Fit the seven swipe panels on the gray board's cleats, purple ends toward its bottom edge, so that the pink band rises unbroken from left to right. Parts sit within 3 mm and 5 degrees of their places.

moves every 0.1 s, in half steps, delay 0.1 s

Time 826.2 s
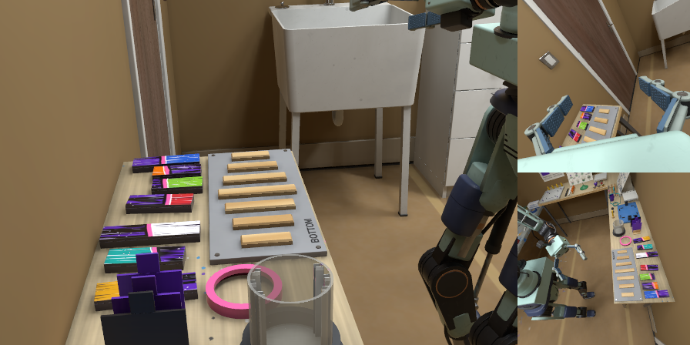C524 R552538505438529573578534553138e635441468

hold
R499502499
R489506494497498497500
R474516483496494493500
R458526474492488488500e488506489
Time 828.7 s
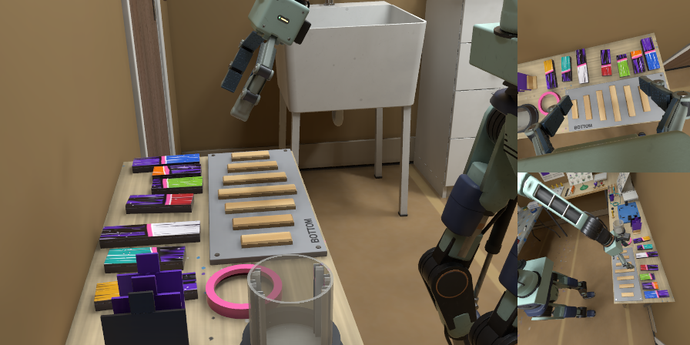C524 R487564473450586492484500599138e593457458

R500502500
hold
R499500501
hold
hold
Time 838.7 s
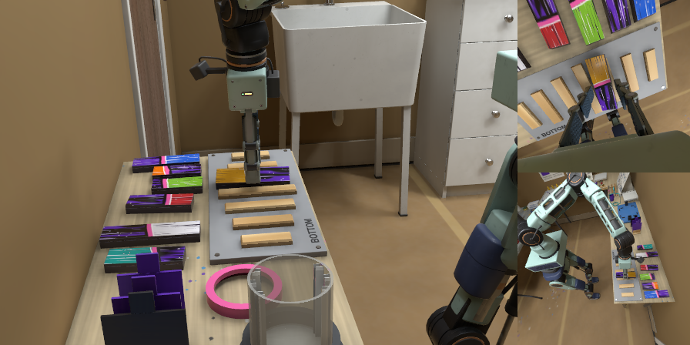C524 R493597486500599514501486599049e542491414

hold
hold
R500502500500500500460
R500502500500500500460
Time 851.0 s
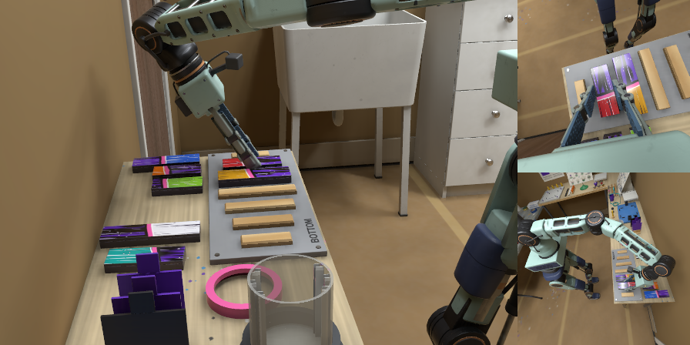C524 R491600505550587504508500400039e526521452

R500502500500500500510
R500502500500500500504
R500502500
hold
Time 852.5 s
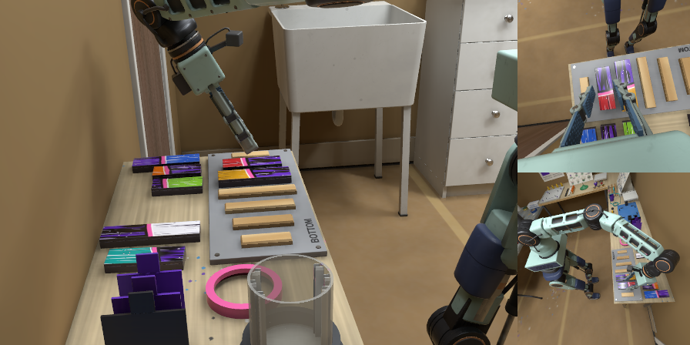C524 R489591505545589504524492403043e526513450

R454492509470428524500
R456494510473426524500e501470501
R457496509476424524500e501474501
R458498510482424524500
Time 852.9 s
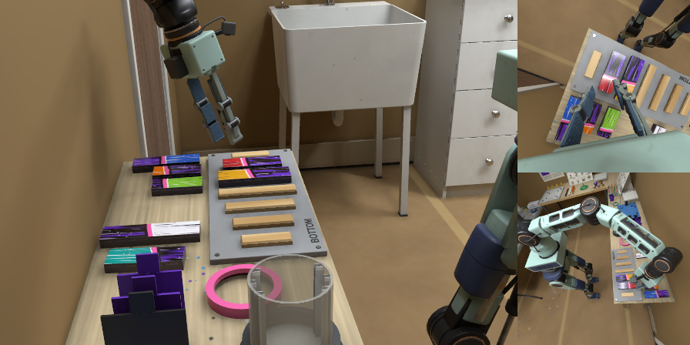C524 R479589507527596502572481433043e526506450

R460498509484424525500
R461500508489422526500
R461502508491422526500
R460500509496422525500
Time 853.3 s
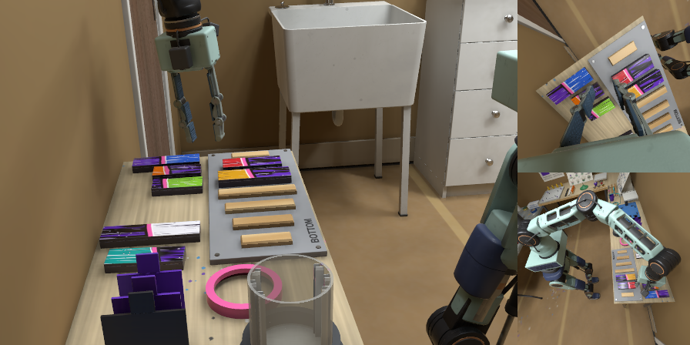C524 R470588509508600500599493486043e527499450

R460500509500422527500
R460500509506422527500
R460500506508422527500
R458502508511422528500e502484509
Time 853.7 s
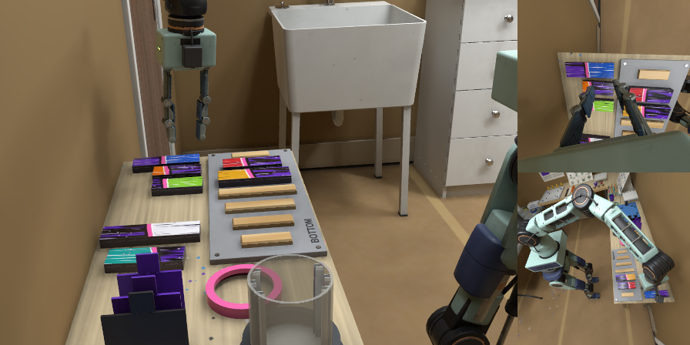C524 R461588511488599499589511543043e528493452

R458502510514424528500
R457502509518424527500
R456502510522426528500
R454504509525430528500
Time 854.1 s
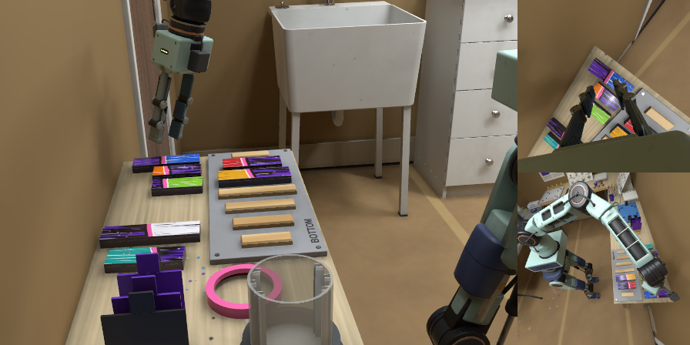C524 R452589513469595497547518586043e528490455

R456506510527434527500
R463510506523446523500
R473512506517460517500
R486508502511478509500
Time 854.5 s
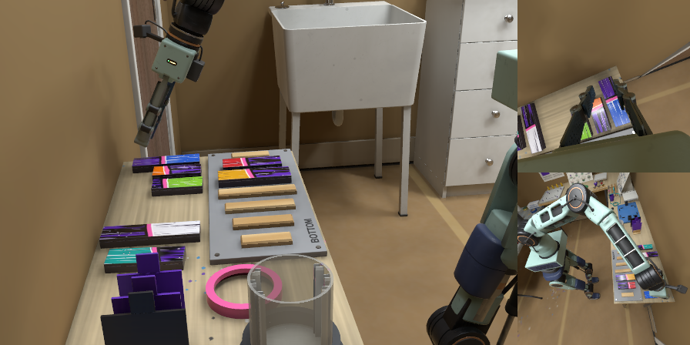C524 R442590514453588495500505600043e528489460

hold
hold
hold
R499516501500500500511
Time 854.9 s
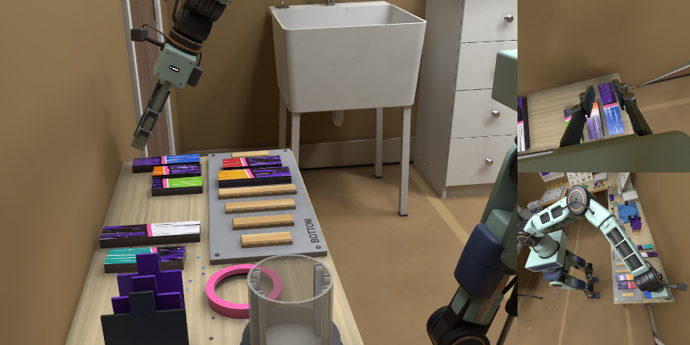C524 R441591515450587495490500599043e528490462

R499532501
R500542500
R500540500e494528500
R500534500
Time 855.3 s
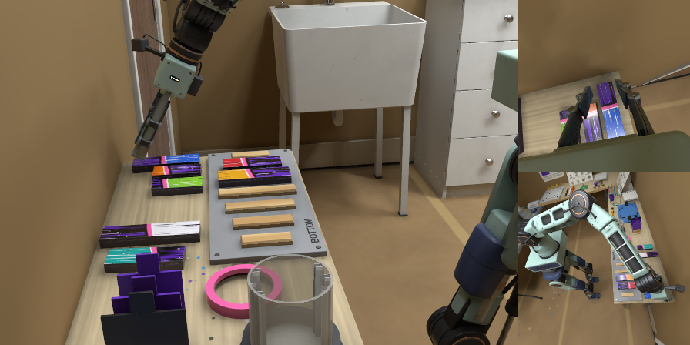C524 R440597515450587495490500599054e527493463

R500524500
R500514500
hold
hold
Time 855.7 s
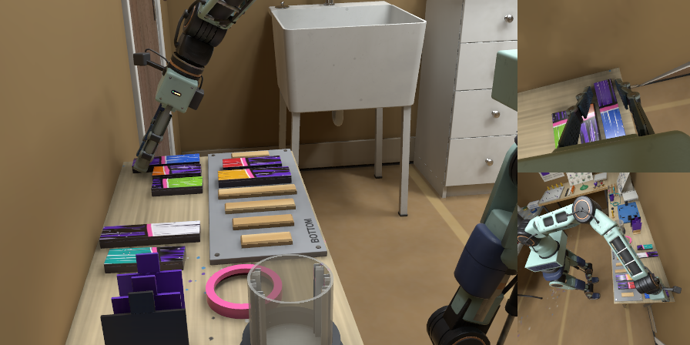C524 R440602515450587495490500599054e526498463

hold
R501500501500500500460
R500500500500500500460
R500500500500500500460
R500500500500498500460
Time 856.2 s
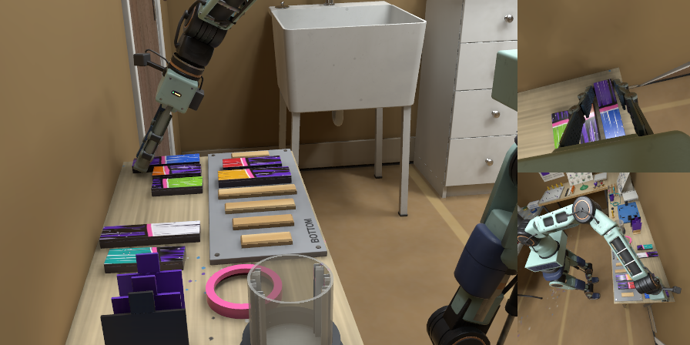C524 R440602515450587495490500599042e526498463

R500500500500500500490
R500500500500500500490
R500500500500500500490
hold
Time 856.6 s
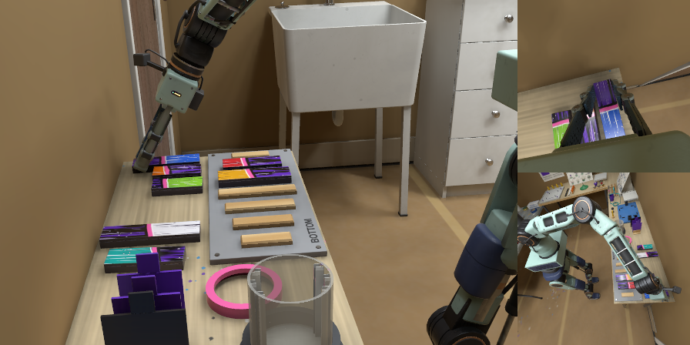C524 R440602515450587495489500599039e526498463

hold
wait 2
R500484500
R501468499
R509456498496508496500
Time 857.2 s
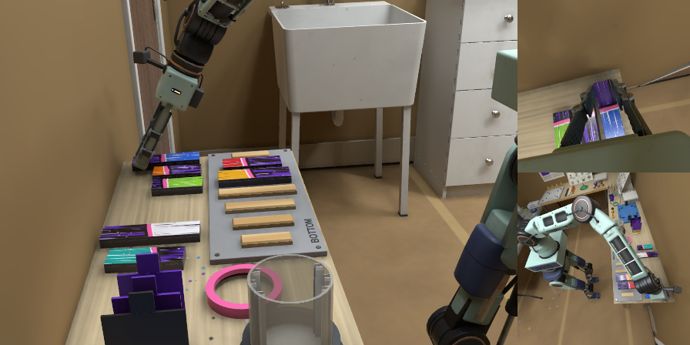C524 R440600515450587495490500599039e527497463

R519452494491520492500
R539452481483540483500
R557456468475558474500
R562466461472568471500
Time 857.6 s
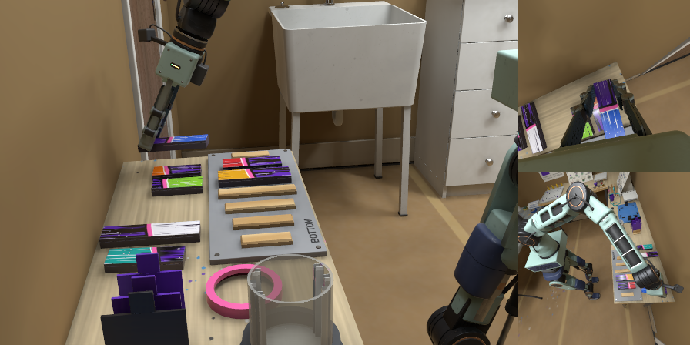C524 R447590512457590496512510599039e529489458

R562476461473572470500
R560484460479574470500
R559490455482576471500
R555494454486578469500e507514445
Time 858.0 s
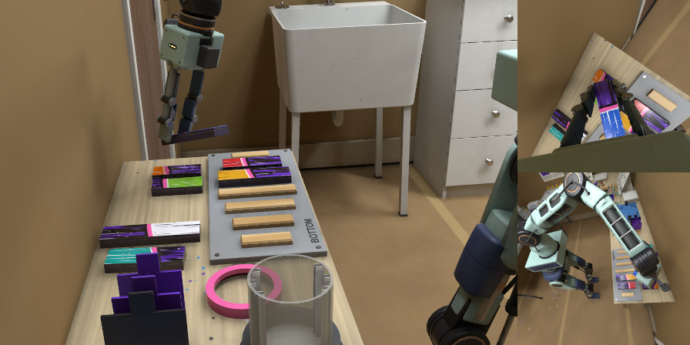C524 R460585503474597497564519575039e532483447

R555498456489578470500e504522451
R552500456493578471500e504526453
R551500458497578473500e505524458
R551500458500578473500
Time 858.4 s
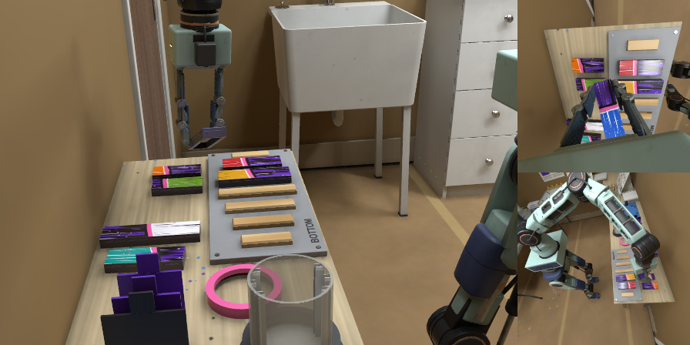C524 R472584494494600499597506525039e533486436

R549500456504578472500
R551500458509578474500
R551500455513578475500
R552500453516578475500
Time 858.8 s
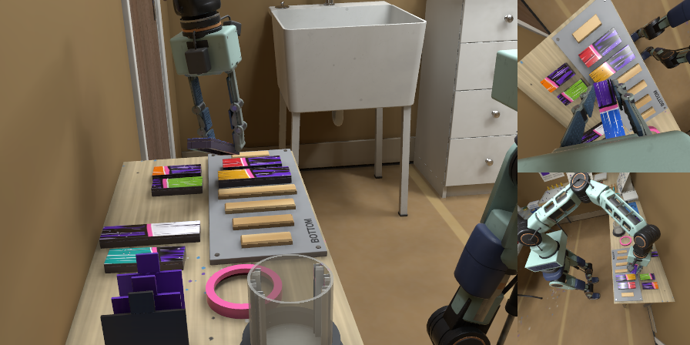C524 R483584485514599501593488466039e535491427

R554502455520576474500
R555504454523576474500
R557508452526574475500
R557516449530572476500
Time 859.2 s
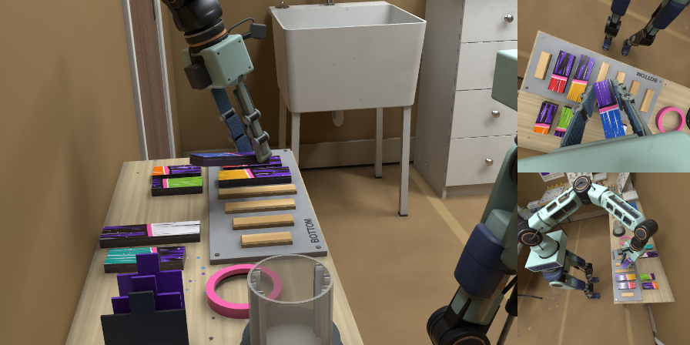C524 R495585474533594503556483419039e537498419

R552524453530566479500e513550467
R539532465527554482500
R522536480521538487500
R509524492510520494500
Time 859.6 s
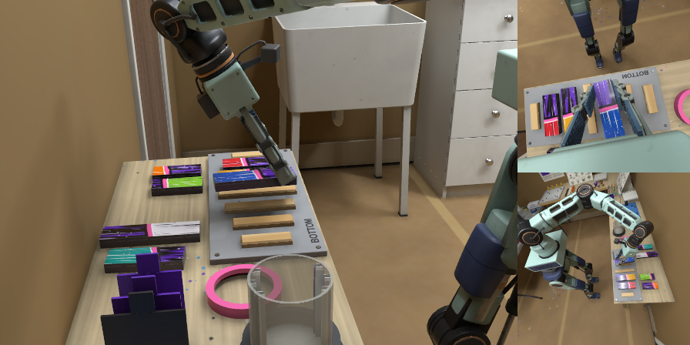C524 R505591466548588504513498401039e540508412

R503508497
hold
R500500500500500500500
hold
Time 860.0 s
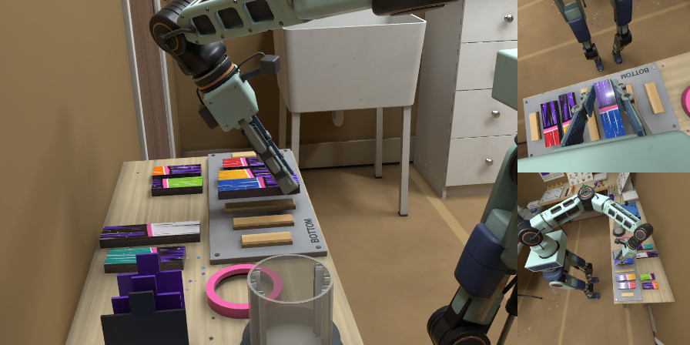C524 R506593465550587504508500400039e540511412

R500502500
R500510500
R500518500
R500520500
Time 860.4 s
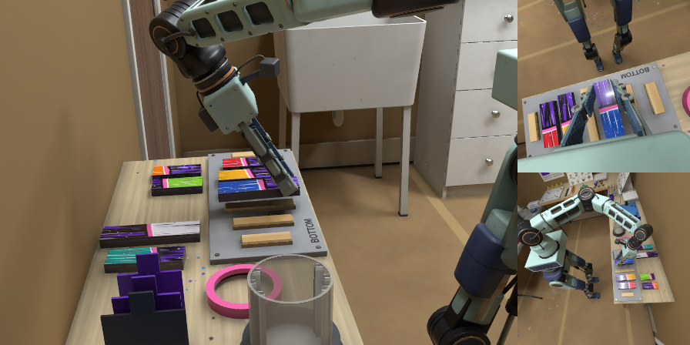C524 R506594465550587504508500400039e540512412

R500520500
R501518501
R501516501
R500514500
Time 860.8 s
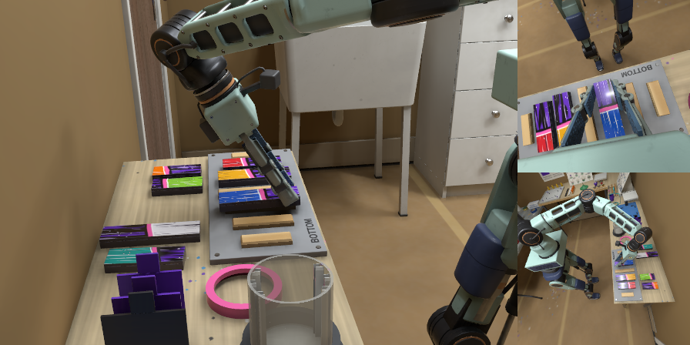C524 R506599465550587504508500400039e539514413

R500514500
hold
hold
hold
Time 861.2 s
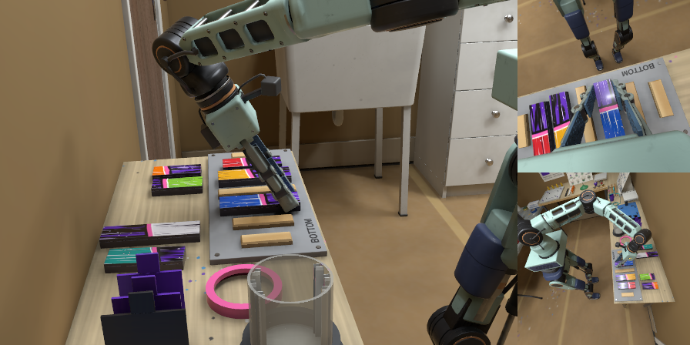C524 R506601465550587504508500400039e539515413

R500500500500500500515
hold
hold
hold
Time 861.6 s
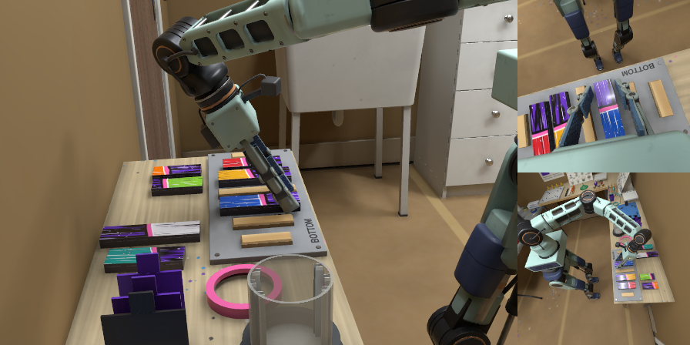C524 R506601465550587504508500400054e539515413

hold
hold
R500486500
R499470499500498500500
R497458497497492503500
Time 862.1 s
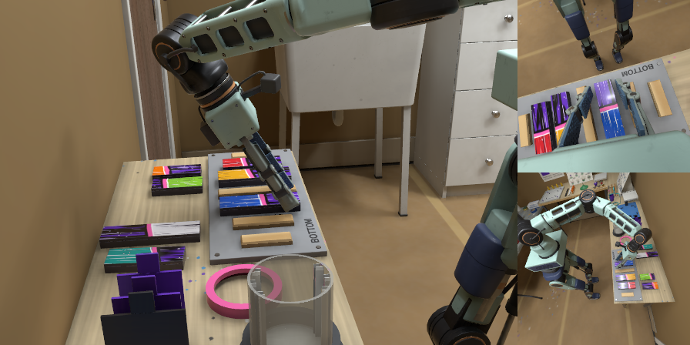C524 R506599465550587504508500400054e539514413

R492454494491482505500
R477464483481462512500
R462476472471444518500
R454486466469434522500e517462483
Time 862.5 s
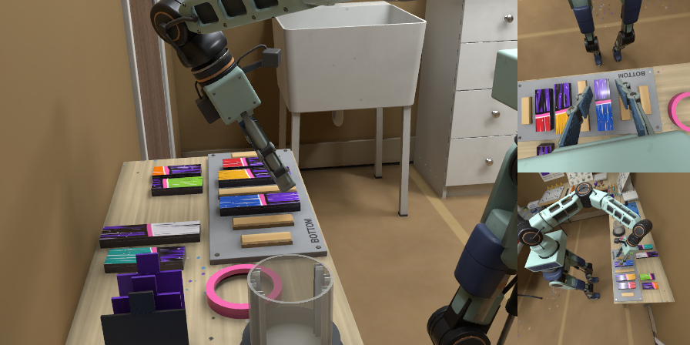C524 R503591462543590504529491405054e541507410

R454492466472430522500
R455498468475426523500
R456500469477426523500
R459498472482426524500
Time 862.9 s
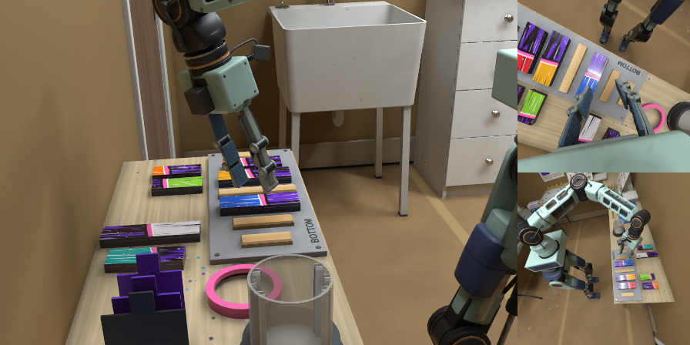C524 R493589455525597503575483437054e545499407

R461498471484424525500
R461500471490422525500
R461502471494424524500
R461500471497424524500e524480484
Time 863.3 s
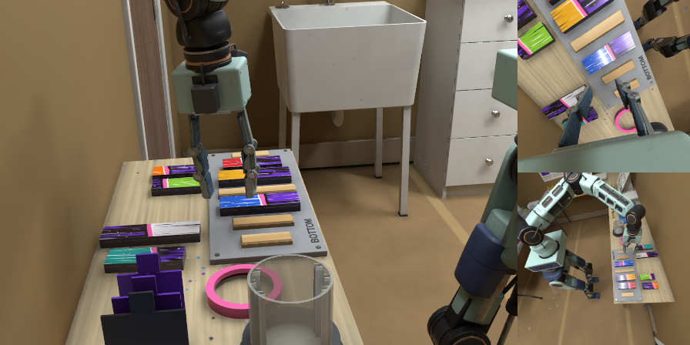C524 R484589449505600502599495490054e550491404

R462500472500422524500e524480484
R462500472504422526500e522476488
R461500471507422526500e520478490
R459500469511424525500
